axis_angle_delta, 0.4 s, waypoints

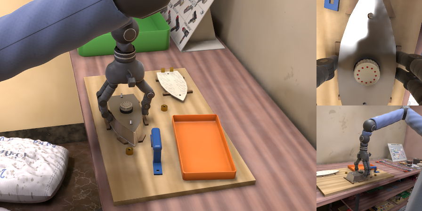R 598 -96 59, 0 1 -100, -99 14 0, 88, tips 0 -60 177, 15 49 178, -15 52 178. Base. Camera 221 -1218 830, 34 78 -53, 93 -38 3

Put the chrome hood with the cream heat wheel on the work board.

position: 0.0 0.0 0.3; gripper: 7.4; thumb: 0.0 1.6 -0.1; index: 0.0 -1.4 -0.1; middle: 0.0 -1.4 -0.1
base: 0.0 0.0 0.0
